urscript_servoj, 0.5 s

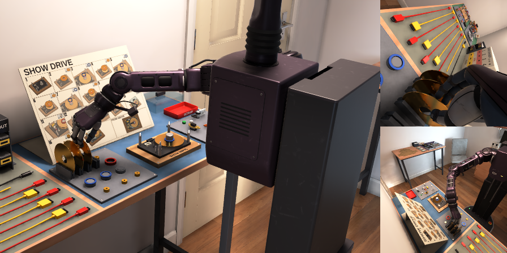R joints 66 30 -75 74 86 -48 -57, 600 -48 101, 34 -3 -94, 9 100 0, 14, tips 13 25 104, 20 53 105, 5 52 104, -8 34 56, -18 33 50. Torso joints 742. Base. Camera -380 842 754, 52 -75 -41, -81 -59 6
servoj([1.1546, 0.5213, -1.3011, 1.2894, 1.5016, -0.8444, -0.9874])
rq_move(209)
set_thumb([0.013, 0.025, 0.104])
set_index([0.020, 0.053, 0.105])
set_middle([0.005, 0.052, 0.104])
set_ring([-0.008, 0.034, 0.056])
set_little([-0.018, 0.033, 0.050])
set_torso([0.742])
set_base([0.000, 0.000, 0.0000])

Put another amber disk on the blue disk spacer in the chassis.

servoj([1.1551, 0.5201, -1.3029, 1.2895, 1.4992, -0.8441, -0.9847])
rq_move(244)
set_thumb([0.013, 0.030, 0.104])
set_index([0.020, 0.045, 0.106])
set_middle([0.005, 0.046, 0.105])
set_base([0.000, 0.000, 0.0002])
